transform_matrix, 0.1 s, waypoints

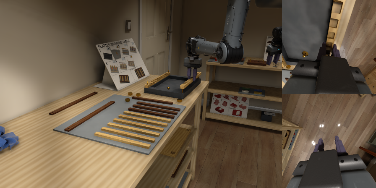R 408 -378 144, 29 -20 -94, -10 -98 18, 40. L 430 198 76, 0 -1 -100, -73 -68 0, 21. Base. Camera -825 956 469, 89 -31 -32, -33 -94 0
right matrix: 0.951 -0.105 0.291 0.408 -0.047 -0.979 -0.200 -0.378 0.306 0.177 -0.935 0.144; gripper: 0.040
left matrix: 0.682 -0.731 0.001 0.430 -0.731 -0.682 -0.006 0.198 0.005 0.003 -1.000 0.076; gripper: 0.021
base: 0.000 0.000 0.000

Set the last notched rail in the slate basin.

right matrix: 0.951 -0.105 0.291 0.408 -0.047 -0.979 -0.200 -0.377 0.306 0.177 -0.935 0.143
left matrix: 0.682 -0.731 0.013 0.431 -0.731 -0.682 -0.002 0.198 0.011 -0.008 -1.000 0.072; gripper: 0.000
